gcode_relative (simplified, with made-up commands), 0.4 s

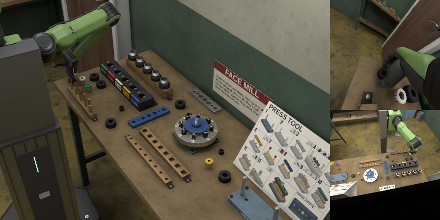R 354 -332 818, 2 -1 -100, 97 -24 2, 50, tips 15 15 124, 23 79 125, 7 79 125, -10 41 66. Base. Camera -1498 119 2063, 69 -37 -62, -48 -88 -1

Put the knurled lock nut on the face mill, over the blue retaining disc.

G91 G1 X0.3 Y0.2 Z-2.1 A0.2 B0.1 C0.3 S42.4
M100 (thumb) 0.0 3.5 -0.5
M100 (index) 0.5 -3.8 0.0
M100 (middle) 0.0 -3.9 0.5
M100 (ring) 0.0 -0.2 -0.1
